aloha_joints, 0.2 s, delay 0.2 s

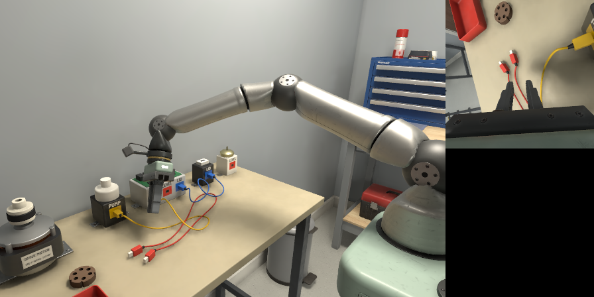R joints 8 71 57 68 -24 67 -36, 587 312 84, -32 42 -85, 88 -21 -43, 22. Torso joints 524. Camera -36 722 507, 64 -70 -33, -73 -68 2
[0.136, 1.231, 0.997, 1.188, -0.412, 1.165, -0.634, 0.20, 0.524]

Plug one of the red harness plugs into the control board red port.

[-0.124, 1.407, 0.997, 0.796, -0.414, 1.458, -0.824, 0.20, 0.524]
